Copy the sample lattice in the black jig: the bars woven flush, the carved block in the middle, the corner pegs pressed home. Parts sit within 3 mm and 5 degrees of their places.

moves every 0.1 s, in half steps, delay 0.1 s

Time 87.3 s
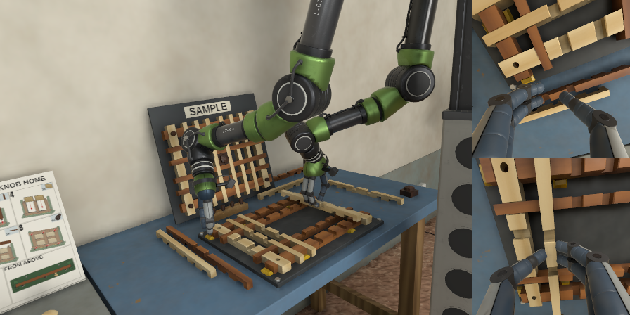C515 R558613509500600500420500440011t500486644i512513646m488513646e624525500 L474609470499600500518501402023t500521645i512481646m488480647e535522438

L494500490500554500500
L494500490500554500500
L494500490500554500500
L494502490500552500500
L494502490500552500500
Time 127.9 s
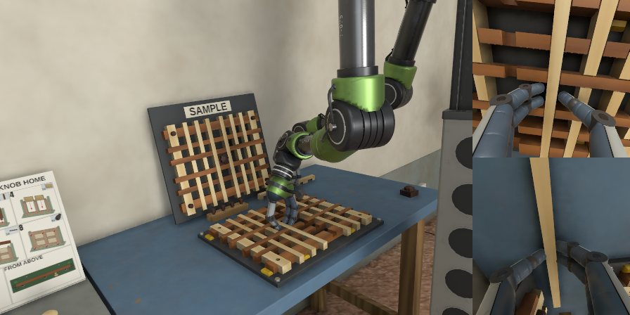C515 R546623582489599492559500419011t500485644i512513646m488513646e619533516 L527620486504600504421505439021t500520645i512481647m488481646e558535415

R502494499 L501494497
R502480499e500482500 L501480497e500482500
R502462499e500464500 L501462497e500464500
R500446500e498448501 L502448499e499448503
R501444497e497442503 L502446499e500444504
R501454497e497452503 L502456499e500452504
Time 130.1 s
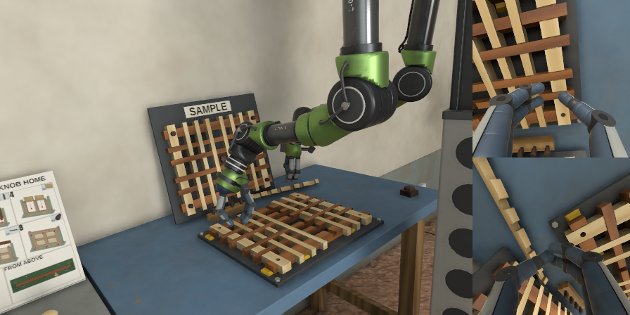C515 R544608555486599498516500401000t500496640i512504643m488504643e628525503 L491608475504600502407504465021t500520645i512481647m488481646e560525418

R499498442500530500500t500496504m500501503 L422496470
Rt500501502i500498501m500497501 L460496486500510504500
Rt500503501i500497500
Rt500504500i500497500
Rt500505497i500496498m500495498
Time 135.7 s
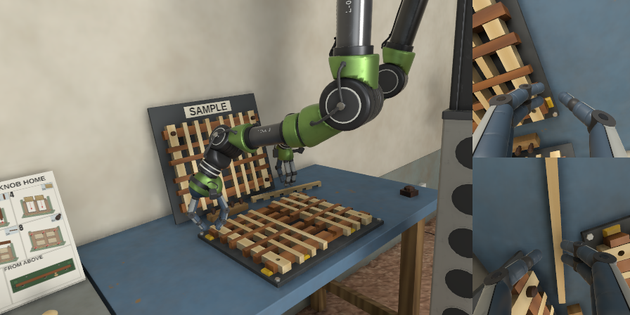C515 R542615571500600500538500407028t500477645i512523646m488522646e615523513 L475607469501600501403501477021t500520645i512481647m488481646e557526422

Rt500501500i500499500m500498500
Rt500505499i500496499m500495499
Rt500496502i500502501m500503501
Ri500502501
hold
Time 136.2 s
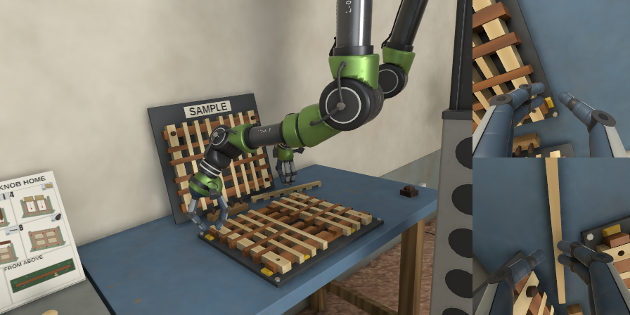C515 R542615571500600500538500407019t500482645i512518646m488517646e615523513 L475607469501600501403501477021t500520645i512481647m488481646e557526422

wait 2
R506502493
R511508483
R511516479
R508524482
R505532490t500505500i500495500m500496500
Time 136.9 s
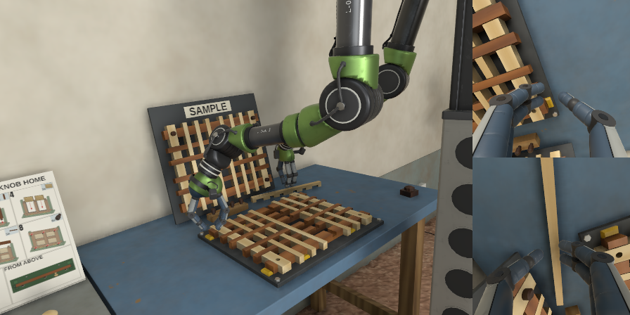C515 R543616570500600500538500407024t500479646i512520647m488520646e616523512 L475607469501600501403501477021t500520645i512481647m488481646e557526422

R503534497
R502530499t500506500i500495500m500496500
Rt500506500i500495500m500496500
Rt500506500i500495500m500496500
Rt500500499i500499500m500496501
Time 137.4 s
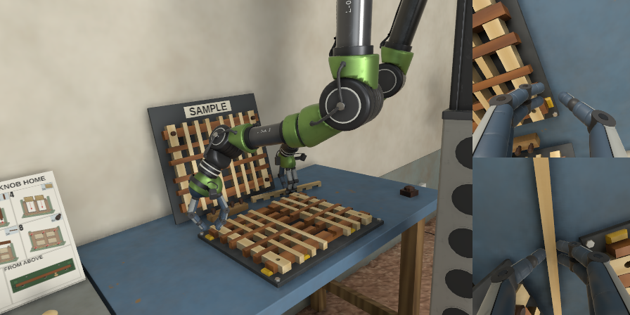C515 R543622568500600500538500407015t500484646i512515647m488516646e613522513 L475607469501600501403501477021t500520645i512481647m488481646e557526422

Rt500504498i500496498m500498499
Rt500511495i500492496m500493497
R502500499502500499500t500517493i500488495m500490495
Rt500517492i500488495m500489495
Rt500516493i500487495
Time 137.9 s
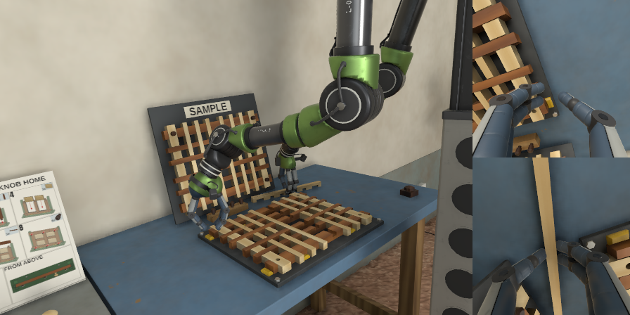C515 R543623568500600500538500407011t500486645i512514646m488514646e613522513 L475607469501600501403501477021t500520645i512481647m488481646e557526422

hold
Rm500488495
R502486499 L492498497500502500500
R502462499 L477498492500506500500
R499438487501506502500 L455496483500510500500
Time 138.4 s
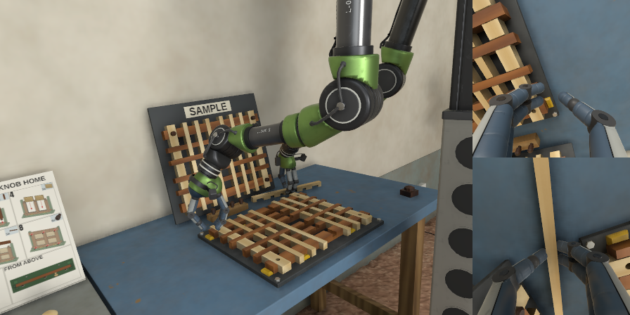C515 R543622568500600501538501407010t500487645i512514646m488515646e613522513 L474607469501600501403501477021t500520645i512481647m488481646e557526422

R501424463500518500500 L432494475499516503500
R499428438500530500500 L416492471499520503500
R498448417500542500500 L408494467499522503500
R498468406500548500500 L411492470499520503500
R496486401500550500500 L425494473499518503500
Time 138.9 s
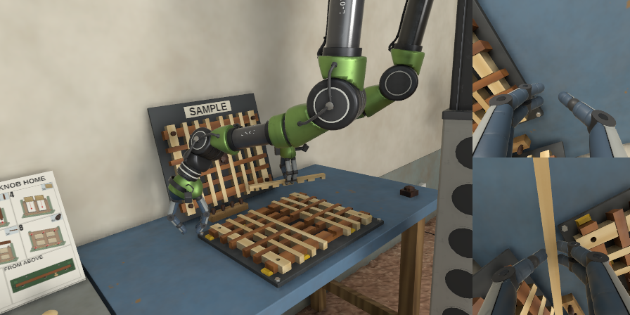C515 R543610561500600501525501403010t500487645i512514646m488515646e620524507 L462607465501600500401501487021t500520645i512481647m488481646e551525426

R497494398498552501500 L448496482
R499498397498552501500 L471496488501508502500
R499498397498552501500
R499498397499552498500
R499498397499554498500
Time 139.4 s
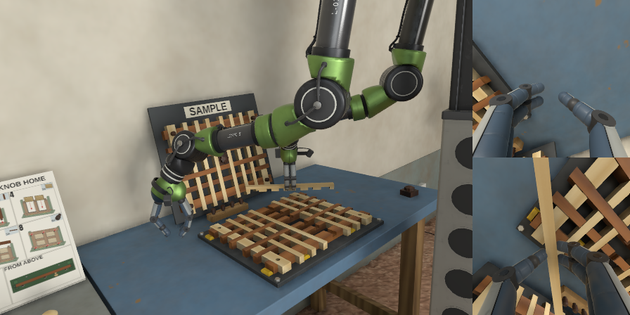C515 R542609539499600501487501401010t500487645i512514646m488515646e620524504 L451606462500600500400500496021t500520645i512481647m488481646e544525428

R496500396499554498500
R496500396498554501500t500514494
R497500398497552499500
R497498398497552499500
R499498397497552499500 L503498501
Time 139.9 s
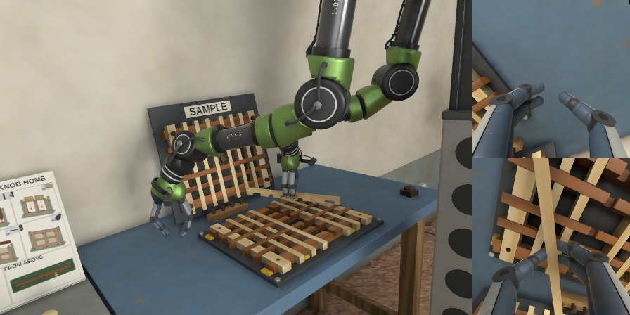C515 R540609519500600501453501412010t500487645i512514646m488515646e614523501 L451606462500600500400500496021t500520645i512481647m488481646e544525428

R499502397498552501500
R497506398498552501500
R498514408497546499500
R499522425497538499500
R500522451497526499500
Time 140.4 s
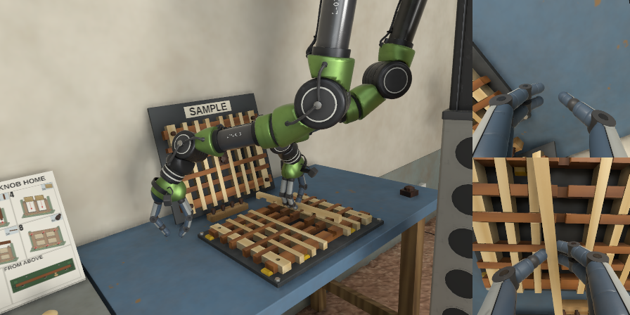C515 R539610500500600501426500433010t500487645i512514646m488515646e606521497 L451606462500600500400500496021t500520645i512481647m488481646e544525428

R502516473
hold
hold
hold
hold
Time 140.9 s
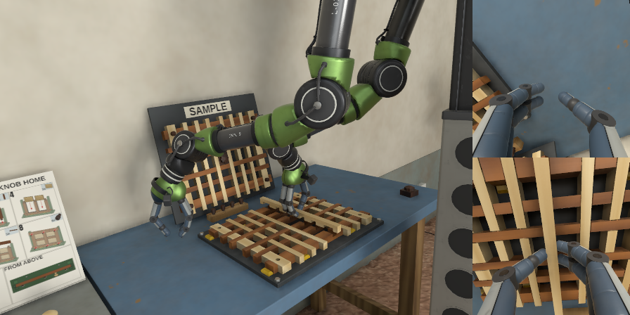C515 R539613495500600500420500440010t500487645i512514646m488515646e602520495 L451606462500600500400500496021t500520645i512481647m488481646e544525428

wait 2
R502508499498502501500
R504516500496504501500
R504520500
R504522500
R502522499
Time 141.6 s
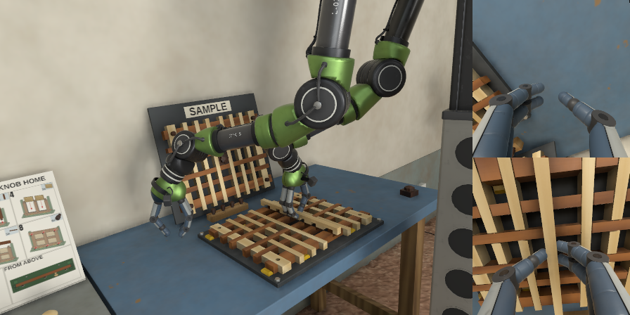C515 R539615495500600499420499441010t500487645i512514646m488515646e602519495 L451606462500600500400500496021t500520645i512481647m488481646e544525428

R502522499
R502522499
R503520501
R502516499
hold
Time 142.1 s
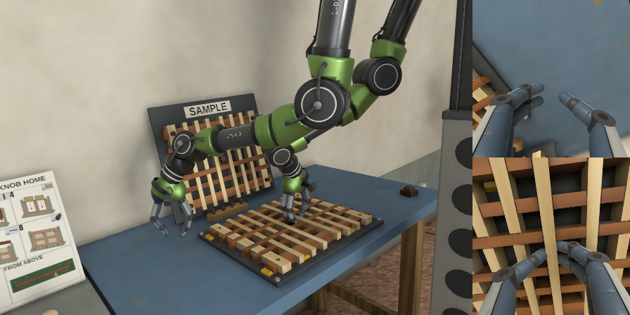C515 R539619495500600498419499441010t500487645i512514646m488514646e598518495 L451606462500600500400500496021t500520645i512481647m488481646e544525428

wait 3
Rt500510496i500490496m500491496
Rt500504499i500497499m500497499
Rt500499500i500501500m500501500
R504502500t500498500i500503500m500502500
Rt500497500i500504500m500504500
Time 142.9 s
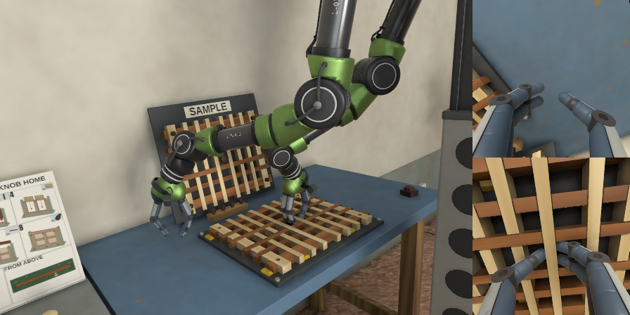C515 R539620495500600498419499441012t500485645i512514646m488515646e597518495 L451606462500600500400500496021t500520645i512481647m488481646e544525428

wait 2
Rt500498500
Rt500498500m500500501
R502496499i500501500m500500501
R503490501
R503470501t500499500
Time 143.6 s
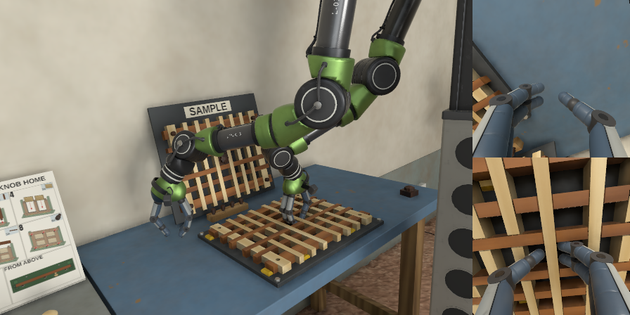C515 R539620495500600498419499441021t500481645i512518646m488519646e598518495 L451606462500600500400500496021t500520645i512481647m488481646e544525428

R511450506t500495500i500505500m500505500
R537438524500508500500t500493500i500507500m500507500
R570440548500514500500
R600456568500522500500
R619472578500526500500
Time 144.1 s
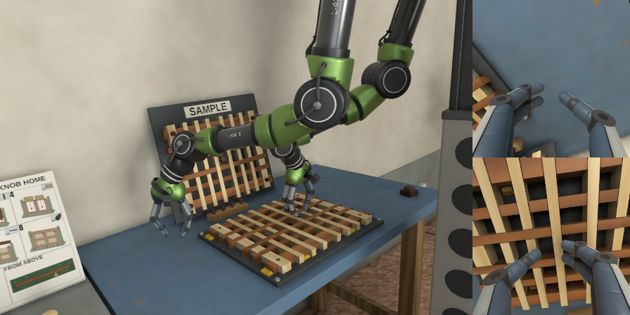C515 R543612498499600498418499443032t500475645i512524646m488524647e608522497 L451606462500600500400500496021t500520645i512481647m488481646e544525428

R629488583500530500500
R633494581500534500500
R634498579500540500500
R635498576502544499500
R635500570502548499500
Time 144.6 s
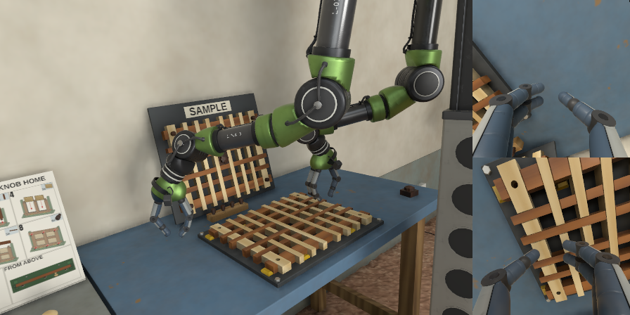C515 R565609512499600498409498459035t500473645i512526646m488525647e633526500 L451606462500600500400500496021t500520645i512481647m488481646e544525428

R633500564502550499500
R628500557502552499500
R620498550501552497500
R614498544501552497500
R607500538501552497500
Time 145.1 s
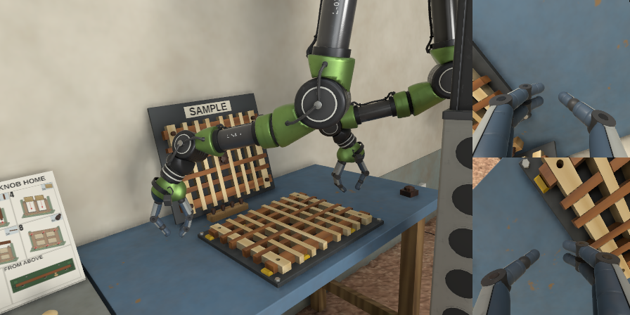C515 R593609526498600498400498494035t500473645i512526646m488525647e651524493 L451606462500600500400500496021t500520645i512481647m488481646e544525428

R600500532504554499500
R595500529504554499500
R593500524501554497500
R590500523501552497500
R587500520501552497500
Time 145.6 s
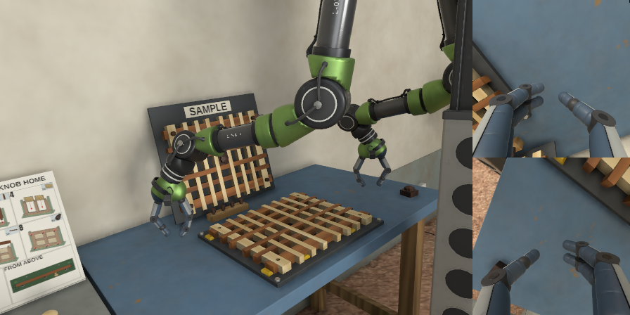C515 R612609532498600499405499530035t500473645i512526646m488525647e654522481 L451606462500600500400500496021t500520645i512481647m488481646e544525428

R585500518501552497500
R586500518501552497500
R586500518501552497500
R586500518501554497500
R586502518501554497500
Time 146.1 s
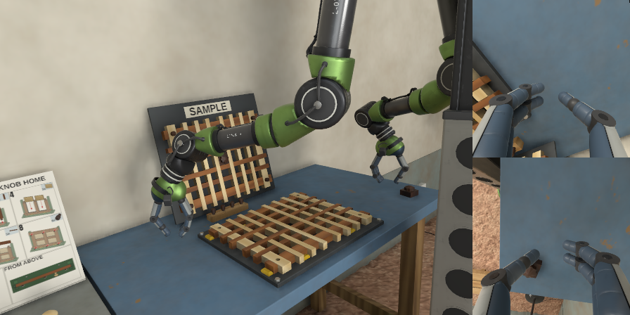C515 R629609536499600499421500562035t500473645i512526646m488525647e646521473 L451606462500600500400500496021t500520645i512481647m488481646e544525428

R584506517501552497500
R582512517501550497500
R568520514501542497500
R554528511500532500500
R534524506500520500500
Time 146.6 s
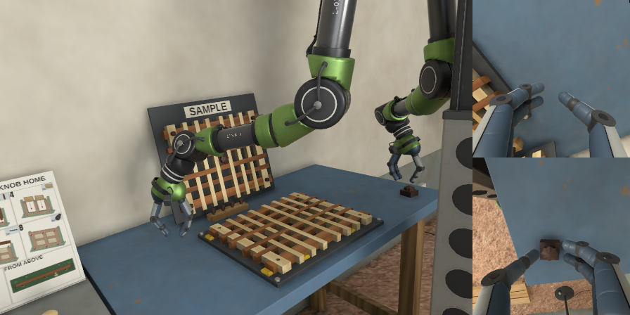C515 R645610539500600500447500585035t500473645i512526646m488525647e634522474 L451606462500600500400500496021t500520645i512481647m488481646e544525428

hold
hold
hold
hold
hold
R500512500499500498500
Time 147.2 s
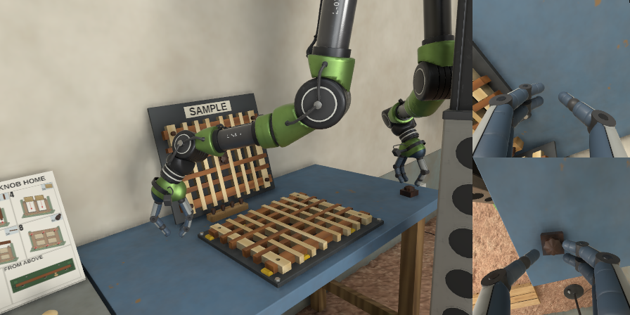C515 R649613540500600500455500589035t500473645i512526646m488525647e632523478 L451606462500600500400500496021t500520645i512481647m488481646e544525428

R501522502t500504500i500497500m500496500
R503532501t500505500i500496500m500495500
R502532499i500496500m500495500
R502524499t500505500i500496500m500495500
Rt500505500i500496500m500495500
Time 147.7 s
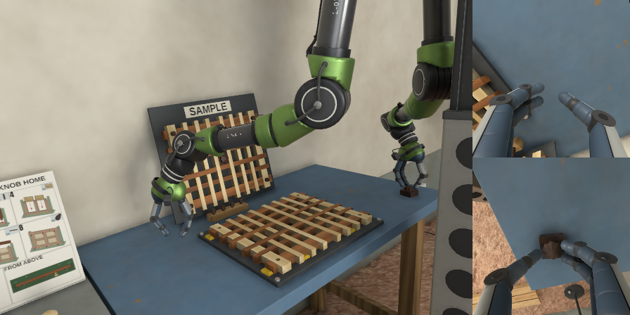C515 R649617541501600500455501589027t500478645i512523646m488521647e633523480 L451606462500600500400500496021t500520645i512481647m488481646e544525428

Rt500499500i500496500m500499500
Rt500503499i500498500m500497499
Rt500510496i500494498m500492497
Rt500517494i500490497m500488496
R501498497t500517494i500489496m500487496
R499478498
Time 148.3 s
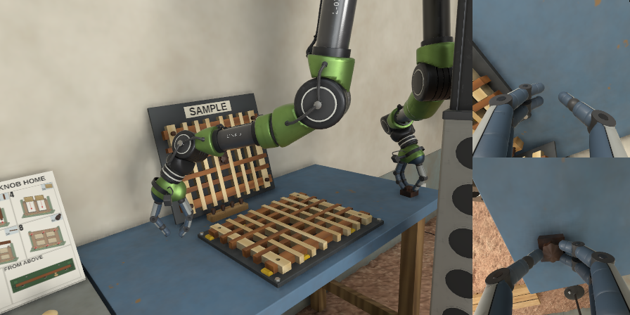C515 R649619541501600500455500589023t500479645i512520646m488520646e633523480 L451606462500600500400500496021t500520645i512481647m488481646e544525428

R493456498500496500500
R468442495500482500500
R443444492500468500500i500489496
R420458488500456500500
R411474487500452500500
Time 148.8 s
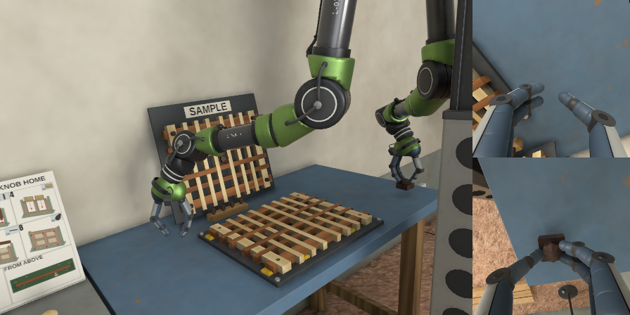C515 R644611540501600500446501584023t500480645i512520646m488520647e634522476 L451606462500600500400500496021t500520645i512481647m488481646e544525428

R405488488501448502500
R405496488501448502500
R403500489499448503500
R402500487499448503500
R402500485499448503500
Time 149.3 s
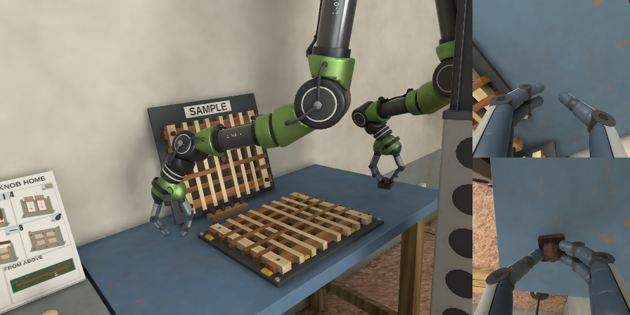C515 R625609538501600500420501561023t500480645i512520646m488520647e646522476 L451606462500600500400500496021t500520645i512481647m488481646e544525428

R400500481499448503500
R398500480499448503500
R396500476499446503500
R395500473499446503500
R393500469499446503500
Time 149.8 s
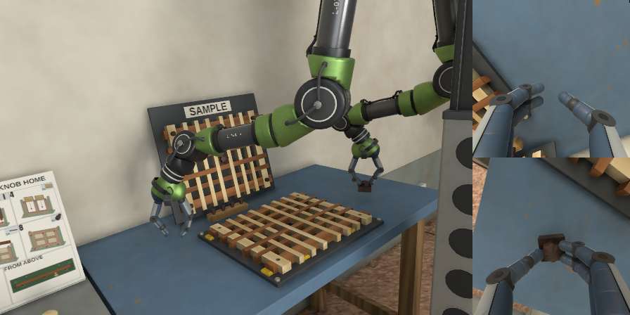C515 R605609535501600500404501529023t500480645i512520646m488520647e650523486 L451606462500600500400500496021t500520645i512481647m488481646e544525428

R389500464501448502500
R386500456500448500500
R383498449498448501500
R381498443498448501500
R378498434498448501500
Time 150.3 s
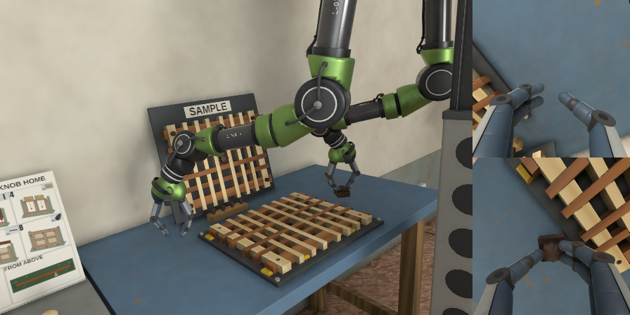C515 R582609528501600501400501493023t500480645i512520646m488520647e642525497 L451606462500600500400500496021t500520645i512481647m488481646e544525428

R375500427498450501500
R375500418498452501500
R378500413499456503500
R382498407499458503500
R387498403499462503500
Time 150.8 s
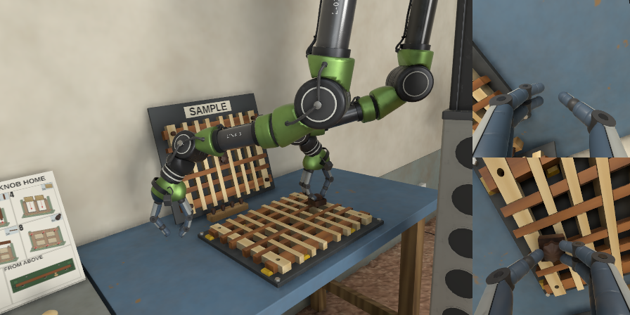C515 R558609513501600501408501461023t500480645i512520646m488520647e624525501 L451606462500600500400500496021t500520645i512481647m488481646e544525428

R393498398498466501500
R400498399498472501500
R417498410498478501500 L502498499
R436498429498482501500
R460498453
